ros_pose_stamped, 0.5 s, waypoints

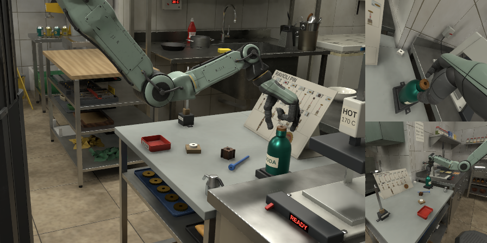R 748 198 199, 3 -2 -100, 92 -40 4, 33, tips 19 20 149, 19 92 150, 8 52 89, -13 48 80. Base. Camera 256 -1158 663, 11 94 -31, 99 -10 4
pose: {position: {x: 0.7479, y: 0.1977, z: 0.1994}, orientation: {x: 0.837, y: 0.547, z: 0.010, w: 0.015}}
gripper: {position: 0.0334}
thumb: {thumb_x: 0.0191, thumb_y: 0.0197, thumb_z: 0.1487}
index: {index_x: 0.0192, index_y: 0.0921, index_z: 0.1501}
middle: {middle_x: 0.0077, middle_y: 0.0524, middle_z: 0.0892}
ring: {ring_x: -0.0133, ring_y: 0.0484, ring_z: 0.0797}
base: {forward: 0.0000, left: 0.0000, turn_left: 0.000}

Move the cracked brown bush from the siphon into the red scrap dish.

pose: {position: {x: 0.7477, y: 0.1983, z: 0.1982}, orientation: {x: 0.837, y: 0.547, z: 0.011, w: 0.016}}
gripper: {position: 0.0195}
thumb: {thumb_x: 0.0191, thumb_y: 0.0303, thumb_z: 0.1488}
index: {index_x: 0.0203, index_y: 0.0806, index_z: 0.1501}
middle: {middle_x: 0.0079, middle_y: 0.0526, middle_z: 0.0886}
ring: {ring_x: -0.0133, ring_y: 0.0483, ring_z: 0.0792}
base: {forward: -0.0002, left: 0.0000, turn_left: 0.000}
